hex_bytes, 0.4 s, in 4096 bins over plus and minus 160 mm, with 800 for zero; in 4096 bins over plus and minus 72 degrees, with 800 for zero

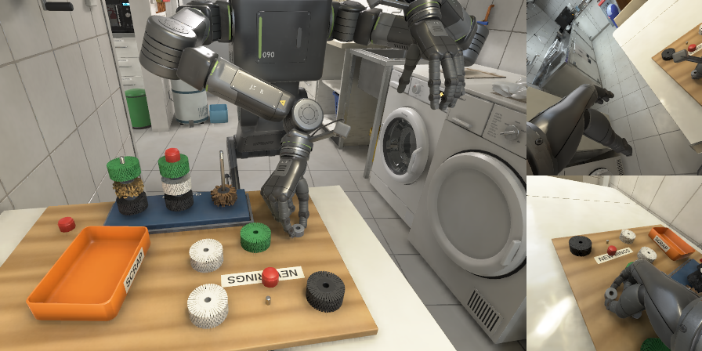R 70 389 477, 25 94 -23, -69 0 -73, 11, tips 15 28 124, 15 63 126, 7 44 63, -10 42 56, -22 42 51. L 317 162 622, 0 100 0, -20 0 98, 96, tips 15 12 123, 21 -106 124, 4 -106 125, -13 -107 122, -28 -104 102. Base. Camera 421, 0 49 87, 100 -1 0

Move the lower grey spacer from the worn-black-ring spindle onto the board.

839803736800800800D9C7F377E8117F288681C8007E97FF800800800800800800800800800800800800000800800800800800800800800800800800800800800800800800800
